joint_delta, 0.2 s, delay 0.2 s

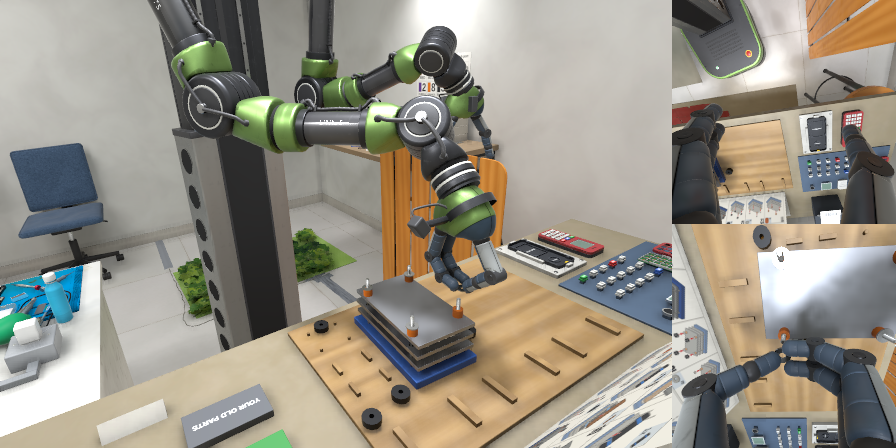R joints -26 16 73 -30 -56 -133, 597 -26 119, 5 -1 -100, -98 20 -5, 2, tips 0 -12 129, 12 7 130, -12 7 130. L joints 8 -17 127 -33 -86 -129, 371 320 221, 0 0 -100, 44 90 0, 126, tips 0 75 145, 12 -74 147, -12 -74 147. Torso joints 840. Base. Camera 857 -473 429, -71 60 -37, 66 75 -7

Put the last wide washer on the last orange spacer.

R511499504526498483498t500502499i500498499m500499499 B500500500
